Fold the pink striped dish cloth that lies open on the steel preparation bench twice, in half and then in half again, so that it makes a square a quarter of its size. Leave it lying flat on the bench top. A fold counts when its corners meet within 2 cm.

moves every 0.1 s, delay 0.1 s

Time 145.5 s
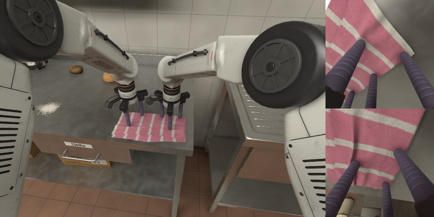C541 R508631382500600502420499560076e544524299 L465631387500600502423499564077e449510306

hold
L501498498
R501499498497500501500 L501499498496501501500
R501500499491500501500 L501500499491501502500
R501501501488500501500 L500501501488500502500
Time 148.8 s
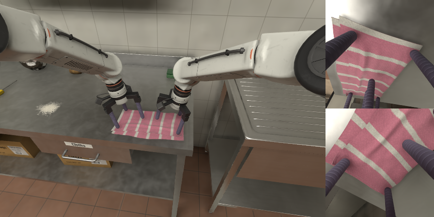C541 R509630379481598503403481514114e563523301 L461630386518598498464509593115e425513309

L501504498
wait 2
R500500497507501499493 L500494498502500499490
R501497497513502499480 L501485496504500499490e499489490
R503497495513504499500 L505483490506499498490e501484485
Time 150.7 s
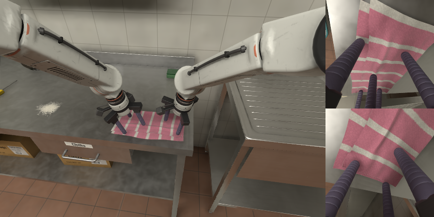C541 R513630376487597519409481536078e559512292 L468629375521596517464492593082e427501296

R502507497492503504500
R501507497492501504500
R501505499496501502503
R500504498499500501508
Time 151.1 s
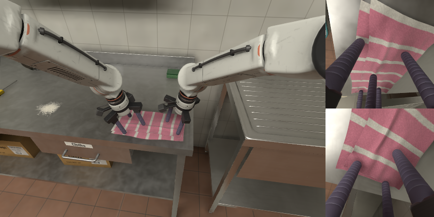C541 R514631375482598508411480541070e562516295 L468629375521596517464492593082e426501296

R500504497500498500500 L500502499
R500504496500496500505
R499504495499495500500
R499504495499495501507
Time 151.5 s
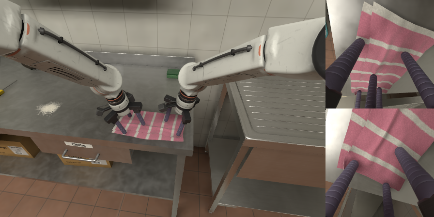C541 R514631374482598508410481538082e563516295 L468629375521596517464492593082e426502296

R499504495500495501500
R500504495500496500505
R500504494499496500500
R500504495500495501500
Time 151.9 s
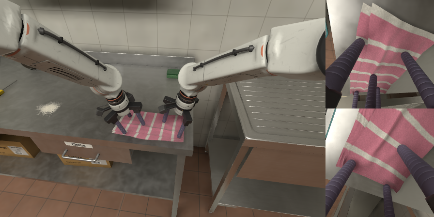C541 R513631373482598506407481532093e564516295 L468629375521596517464492593082e426502296

R500504495500496501500
R500504495500497500500
hold
hold
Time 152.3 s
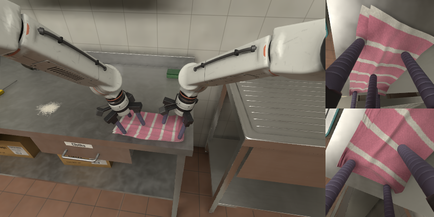C541 R513631372481598505406480528093e565516295 L468629375521596517464492593082e426502296

hold
R500504498500499500505
R500504498499499500510
R500504497
R500504497500499501506
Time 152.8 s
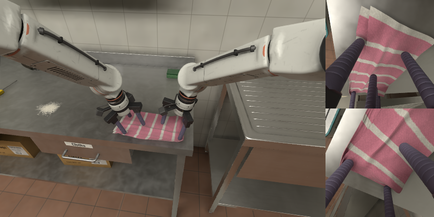C541 R512631371482598504406481527102e565516295 L468629375521596517464492593082e426502296

R499504497
R499504497500499501507
R498504495
R498505495
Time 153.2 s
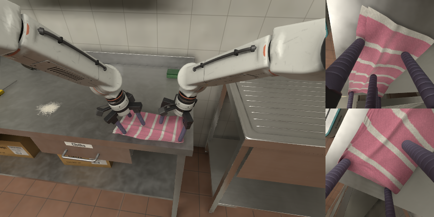C541 R512630371481598505405480526113e565515295 L468629375521596517464492593082e426502296

R498504495
R498504495
hold
R499504498
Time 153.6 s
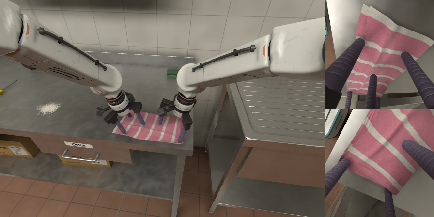C541 R511630370481598505405480526113e565515294 L468629375521596517464492593082e426501296

hold
hold
R501501499505501499500
R502498499511502497500
R501497498513501497500
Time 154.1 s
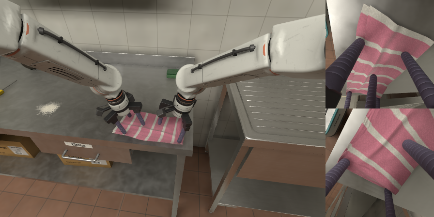C541 R511629369484598512405481526114e562511291 L467629375521596517464492593082e426501296

R499497498514498497500
R496498497513492497500e490489488
R494499496510488498500
R496501497506491499500
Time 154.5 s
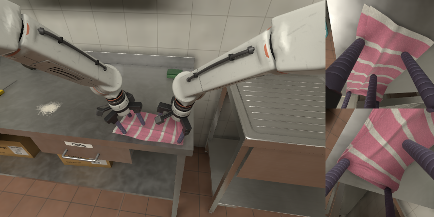C541 R510627368486595526403482513114e559505285 L468629375521596517464492593082e427502296

hold
hold
hold
R503506501497504501500
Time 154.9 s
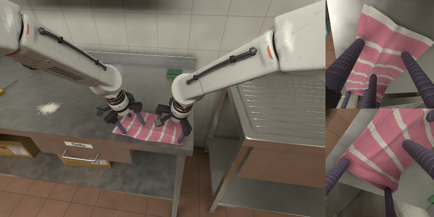C541 R509627368485595527402482510114e558505285 L468629375521596517464492593082e426502296

R506508502493508502494
R506509502491509503500
R505509500491507503486
R505507499493507503500
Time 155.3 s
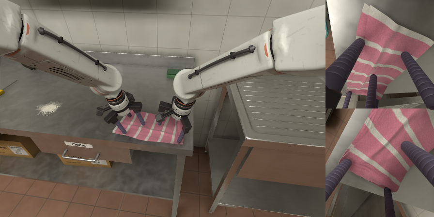C541 R511629369485598515405481524099e561510290 L468629375521596517464492593082e426502296

R505505498496508502493
R507504497499511501500
R508503496501514500497
R508503495503515499500
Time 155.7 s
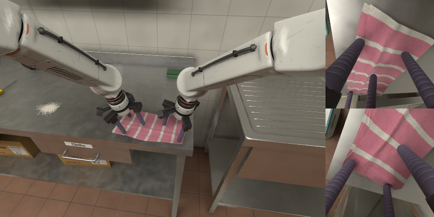C541 R514630368485598513410481540089e560509289 L468629375521596517464492593082e426501296

R508502496504514498500
R505502496503509499500
R502503498
hold
